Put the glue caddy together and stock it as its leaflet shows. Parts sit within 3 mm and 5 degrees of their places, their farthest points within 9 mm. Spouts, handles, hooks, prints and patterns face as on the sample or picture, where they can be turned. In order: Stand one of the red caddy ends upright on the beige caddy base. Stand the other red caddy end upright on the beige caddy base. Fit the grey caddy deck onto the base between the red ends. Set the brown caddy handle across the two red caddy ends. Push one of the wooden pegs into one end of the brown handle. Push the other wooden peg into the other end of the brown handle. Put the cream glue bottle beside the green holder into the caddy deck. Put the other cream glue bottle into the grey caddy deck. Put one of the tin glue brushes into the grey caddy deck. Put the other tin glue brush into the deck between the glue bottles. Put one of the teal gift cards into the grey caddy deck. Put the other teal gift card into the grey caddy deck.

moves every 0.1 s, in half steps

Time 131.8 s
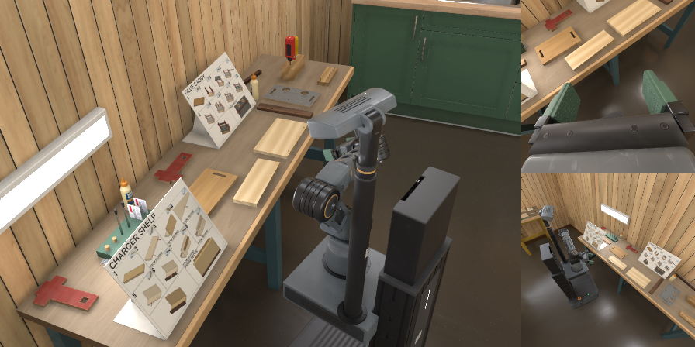C538 R555748607450550571580496559094e528716505

hold
R500496500
R500486500e500486500
R500472500e500470500
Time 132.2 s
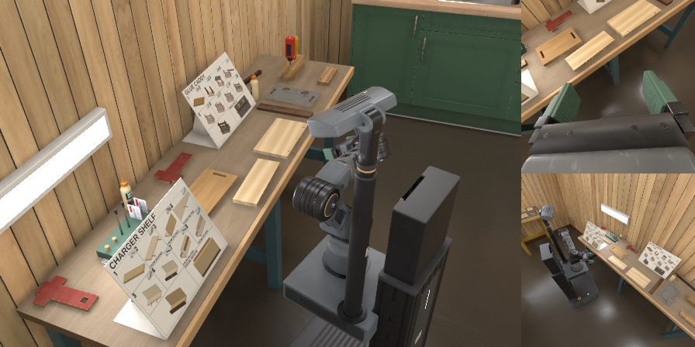C538 R555746607450550571580496559094e528715505

R500460500e500458500
R500452500e500456500
R500444500e500456500
R500450500e500456500
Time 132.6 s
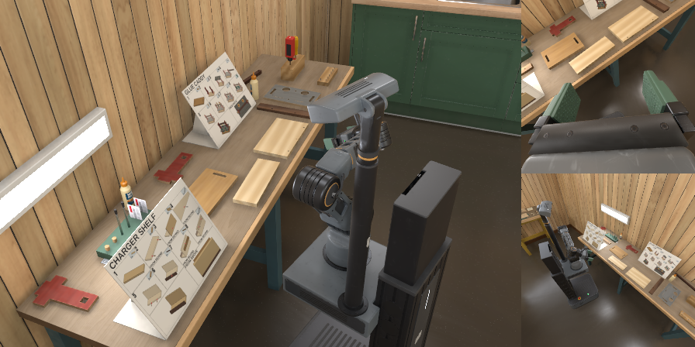C538 R555735607450550571580496559094e528706505

R500456500e500456500
R500458500e500456500
R500456500e500456500
R500456500e500456500
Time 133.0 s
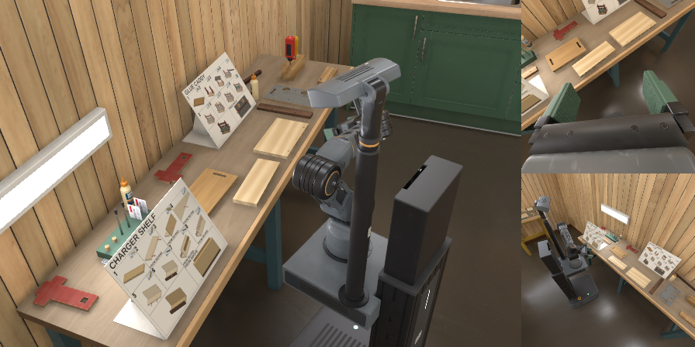C538 R555726607450550571580496559094e528697505

R500456500e500456500
R502458501e502456501
R502458501e502458501
R500460500e500460500
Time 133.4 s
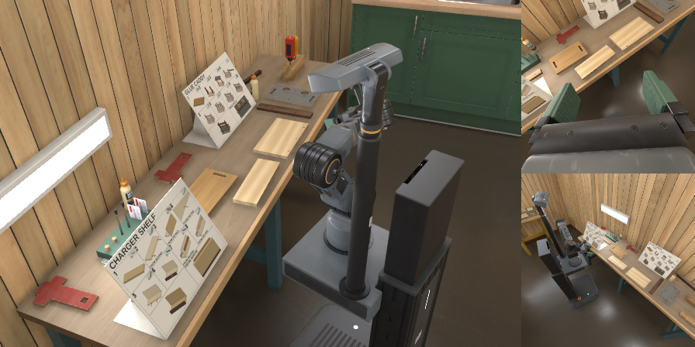C538 R556717607450550571580496559094e528688505

R500464500e500458500
R500474500e502458501
R500486500e502474501
hold
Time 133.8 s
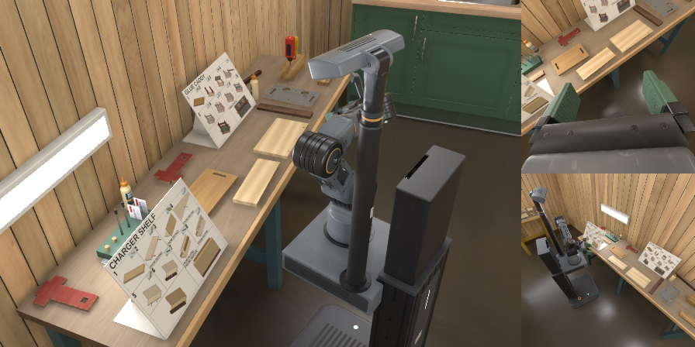C538 R556712607450550571580496559094e528680505

hold
hold
hold
E500501
E494514
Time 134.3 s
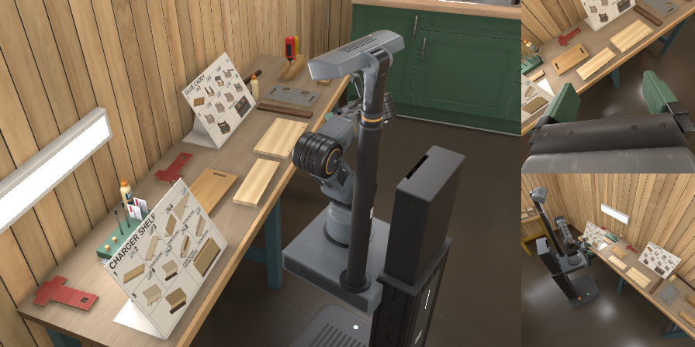C538 R556712607450550571580496559094e528680505

E482541
E469570
E463584
E467576
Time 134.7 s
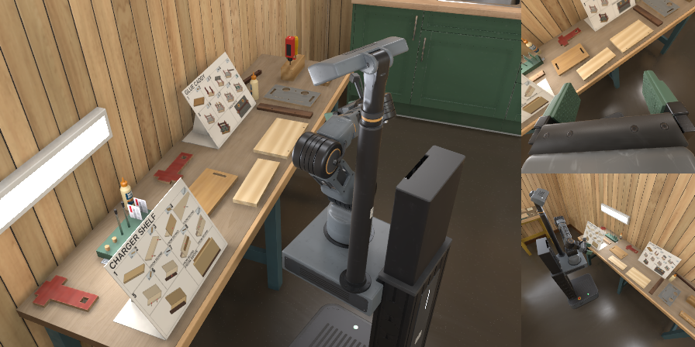C538 R556712607450550571580496559094e528680505

hold
hold
hold
hold
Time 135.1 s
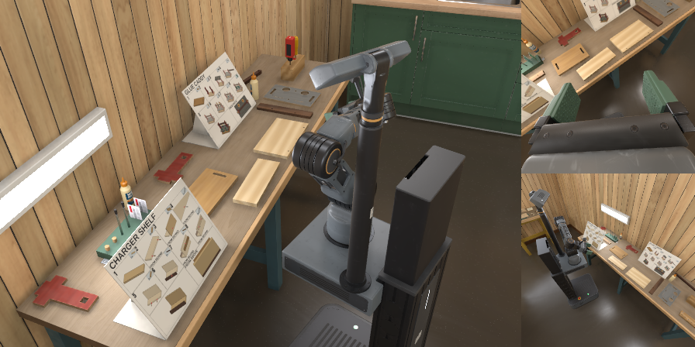C538 R556712607450550571580496559094e528680505

hold
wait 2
R507494492502502501486
R512486484503502502500
R512474484503502502500
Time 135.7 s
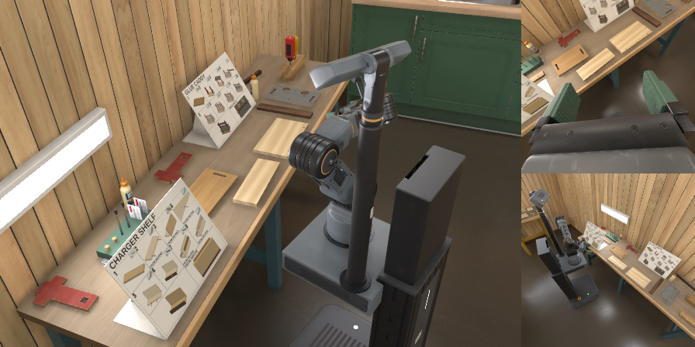C538 R557711605450549572581496559094e525681506

R509462489502502501500
R500462500500500500500
R490468513498498499500
R487480518497498498500
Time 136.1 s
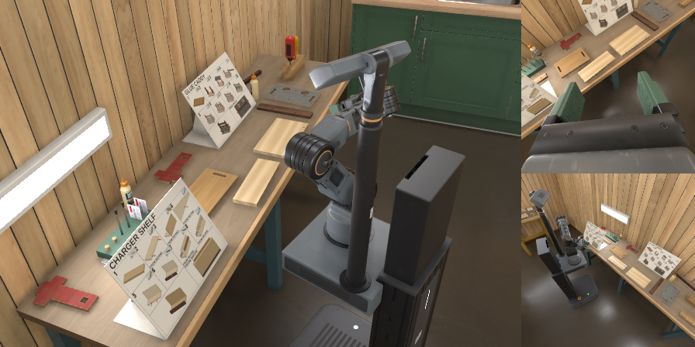C538 R557704605451549572581496558080e525682506

R491490516497498498500
R495496509
R498498503
hold
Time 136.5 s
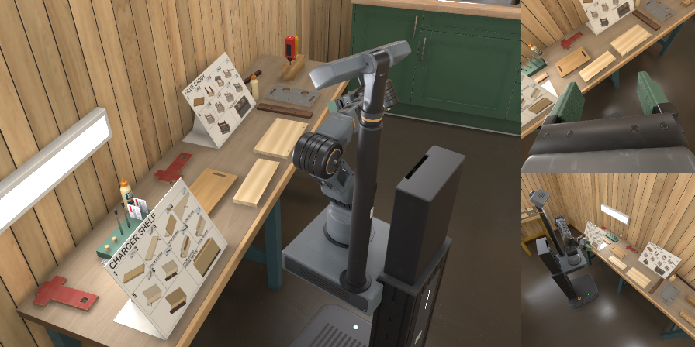C538 R555702607450550571580496559080e528681505

hold
hold
B500500496
B501500490
B501500481
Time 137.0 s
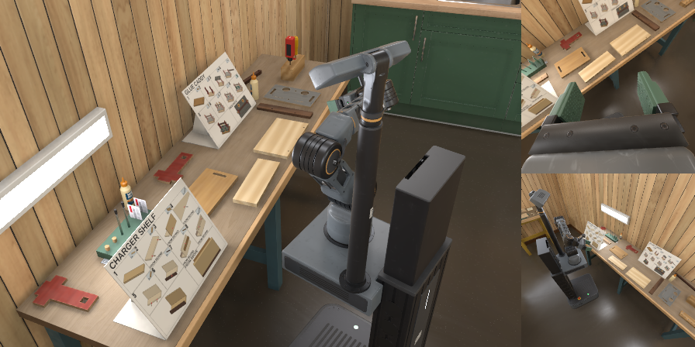C538 R556702607451550571581496558080e528681505

B501500473
B502500466
B502500460
B503500453
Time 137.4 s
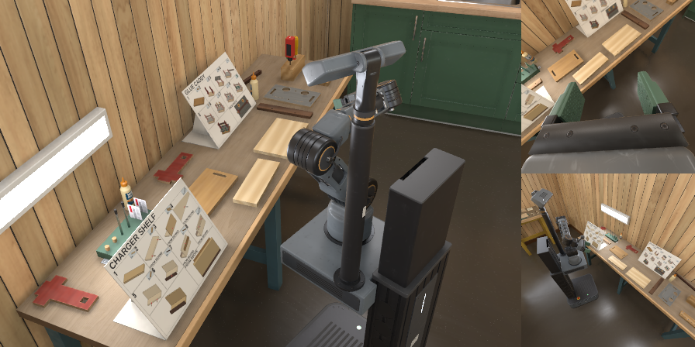C538 R562702609458550576586496551080e525681510

R502500501 B503500446
B503500441
B503500436
B504500431
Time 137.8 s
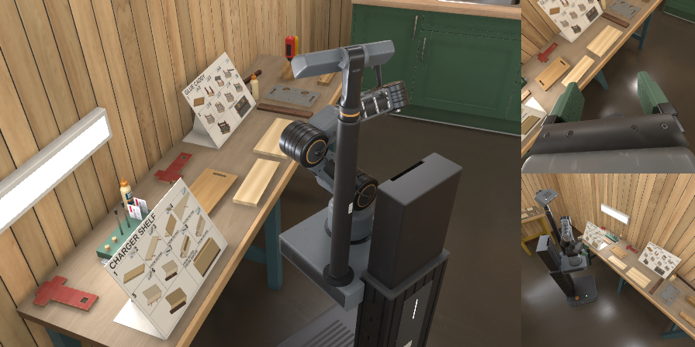C538 R574702610471550582593496535080e521680519

R500500500 B504500426
B504500422
B505500419
B505500416
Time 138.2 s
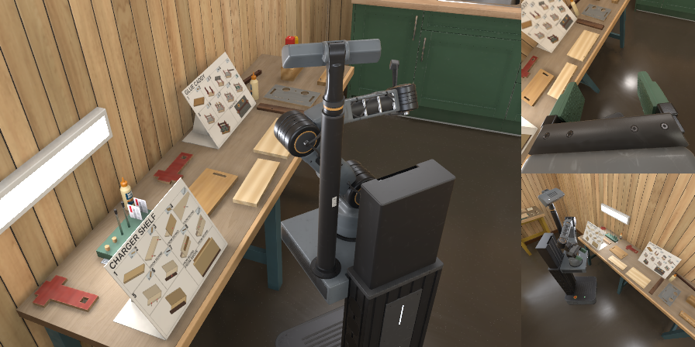C538 R590702609490550586599496514080e517680532

B505500414
B504500412
B505500412
B505500412
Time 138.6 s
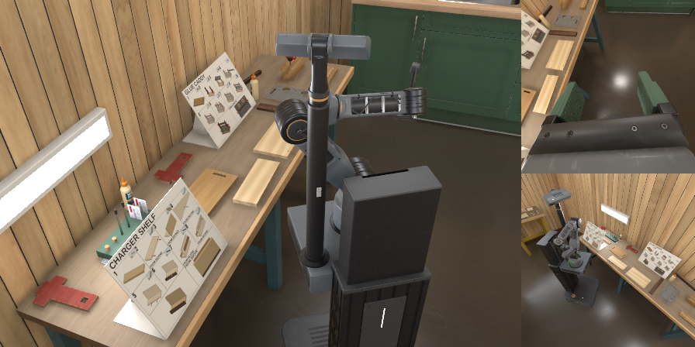C538 R606702603512550586599496489080e517680547

B505500413
B505500415
B505500417
B504500420
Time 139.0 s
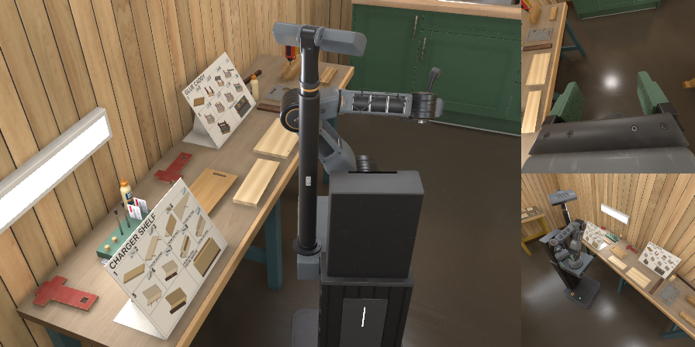C538 R621702593532550580593496465080e520680561

B504500423
B504500427
B504500432
B504500437
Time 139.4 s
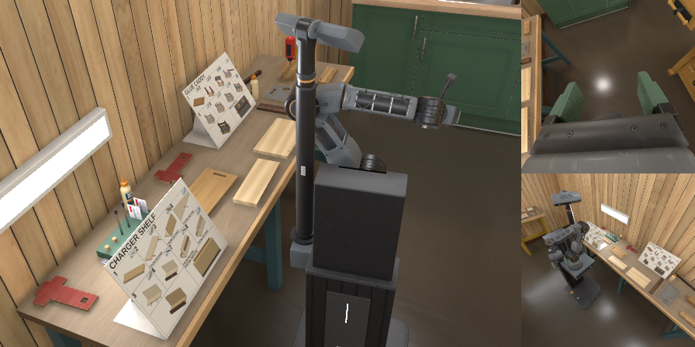C538 R631702582549550571584496445080e525680572

B504500444
B503500450
B502500456
B502500463
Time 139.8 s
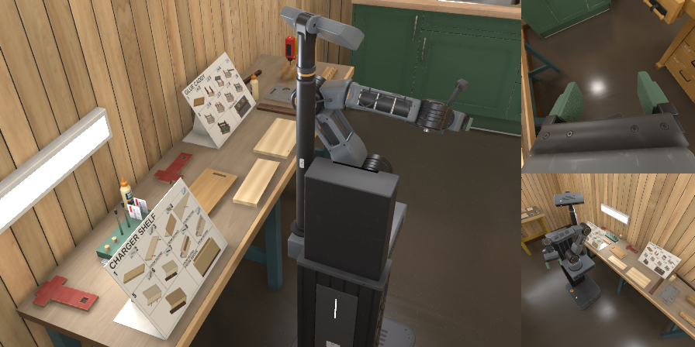C538 R637702573559550563574496433080e531680579

B502500470
B502500478
R499500502 B501500485
B500500493
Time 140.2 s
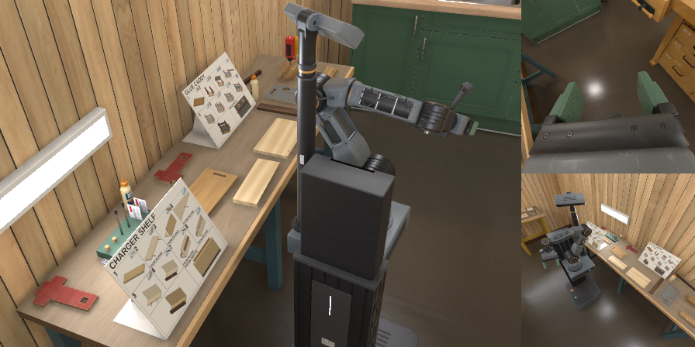C538 R639702569563550559569496428080e534681582

B498500498
B495500500
B490500499
B484500497
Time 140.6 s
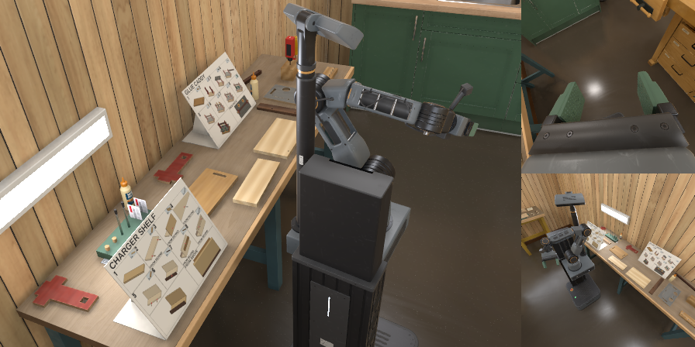C538 R638702567564550558569496428080e533681581

B478500495
B473500495
B468500494
B463500493
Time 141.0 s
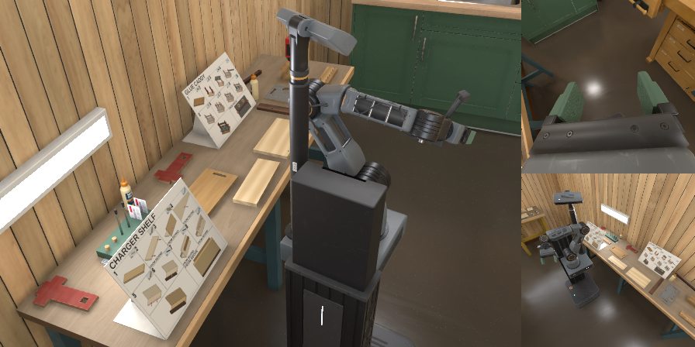C538 R633702557565550557568496427080e528681572

B459500491
B455500490
B450500488
B446501487
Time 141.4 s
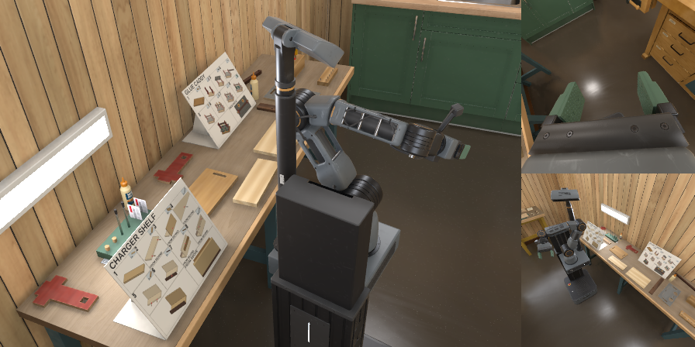C538 R623702539566550555566496425080e518681557

B442501486
B439501486
B436501486
B433501485
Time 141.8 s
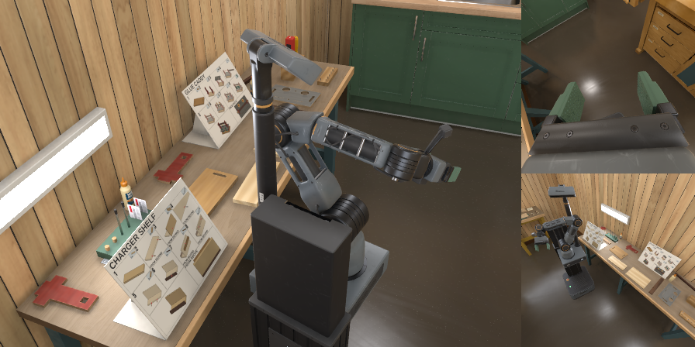C538 R609702515569550552562496422080e506681538

B431501485
B428501484
B427501483
B425501483
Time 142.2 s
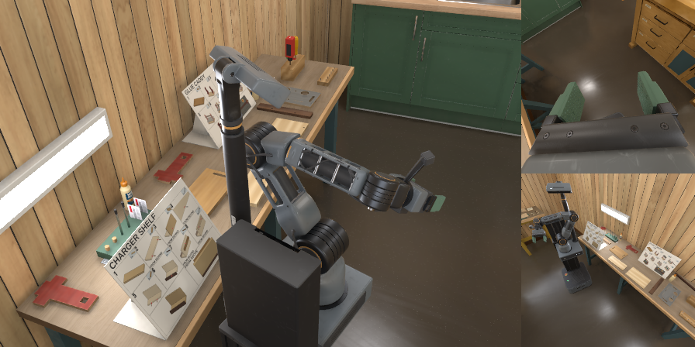C538 R592702488571550549559496419080e489681516

B424501482
B423501482
B423502482
B423502482
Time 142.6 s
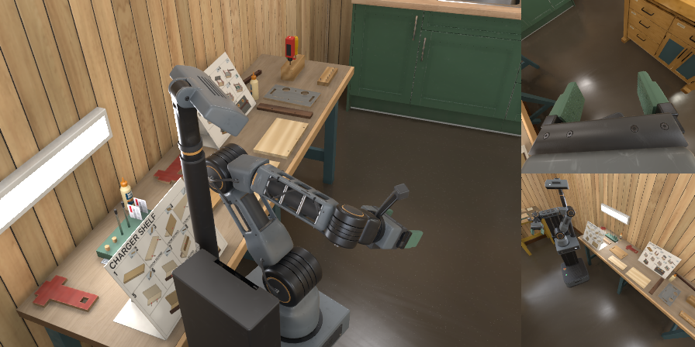C538 R574702463573550546555496416080e471681492

B423501483
B424501485
B425501483
B427502482
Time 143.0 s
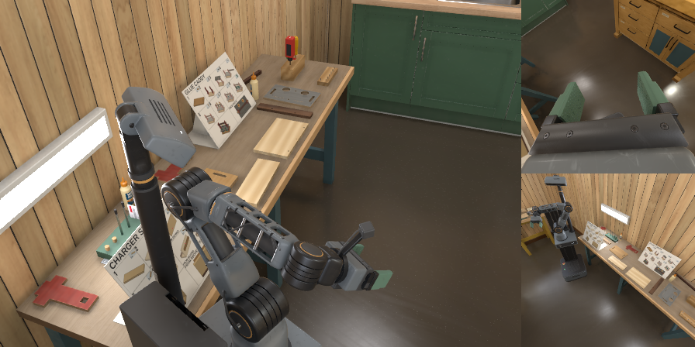C538 R550702432576550541550496413080e451681470

B428501484
B430501485
B433501486
B436501484
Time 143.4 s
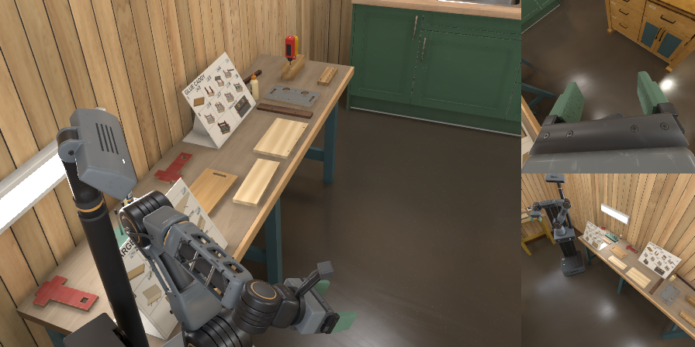C538 R529702408578550538546496411080e432681451

B439501486
B443501487
B447501488
B450501490
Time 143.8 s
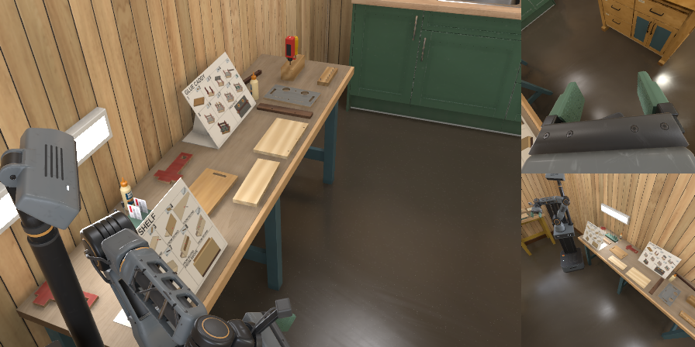C538 R510702389579550535542496409080e415681436

B454501491
B459501492
B464501492
B469500494
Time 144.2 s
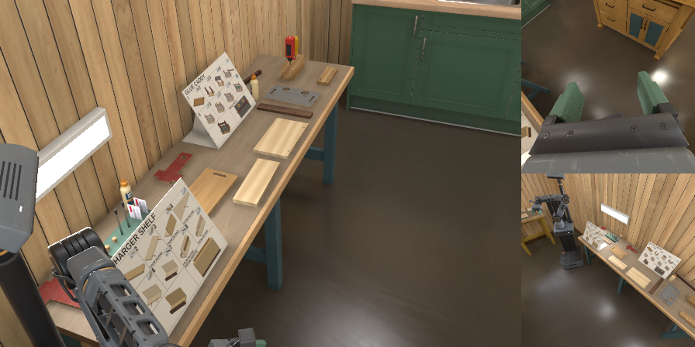C538 R497702375580550532539496408080e403681425

B473500495
B478500496
B484500495
B490500497
